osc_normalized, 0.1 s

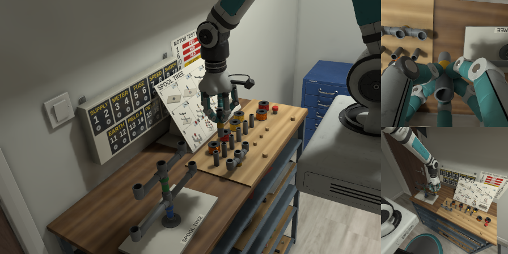R 467 -20 274, 0 -1 -100, 78 63 -1, 13, tips 0 -16 146, 15 -5 146, 8 11 146, -8 11 146, -14 -4 146. Base. Camera 12 757 767, 51 -70 -50, -84 -54 -10

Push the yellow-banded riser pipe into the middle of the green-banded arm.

[0.017, 0.140, 0.045, 0.000, 0.000, 0.000, 0.99, 0.000, 0.000, 0.000, 0.000, 0.000, 0.000, 0.000, 0.000, 0.000, 0.000, 0.000, 0.000, 0.000, 0.000, 0.000, 0.000, 0.000, 0.000]
